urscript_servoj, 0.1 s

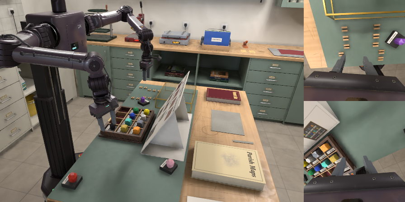R joints 102 72 -111 102 -73 6 148, 462 -358 144, 7 13 -99, -47 -87 -15, 50. L joints 110 56 -126 107 -69 5 -50, 450 289 122, 0 0 -100, -15 -99 0, 50. Torso joints 817. Base. Camera 836 -1103 673, -21 87 -45, 97 25 2
servoj([1.7806, 1.2598, -1.9291, 1.7773, -1.2763, 0.1080, 2.5855]) # right
rq_move(140) # right
servoj([1.9168, 0.9801, -2.1922, 1.8717, -1.1989, 0.0824, -0.8711]) # left
rq_move(138) # left
set_torso([0.817])
set_base([0.000, 0.000, 0.0000])

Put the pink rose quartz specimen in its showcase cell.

servoj([1.7716, 1.2824, -1.9109, 1.7684, -1.2724, 0.0926, 2.7057]) # right
servoj([1.9188, 0.9806, -2.1915, 1.8722, -1.2004, 0.0836, -0.8710]) # left
set_base([0.000, 0.000, -0.0002])
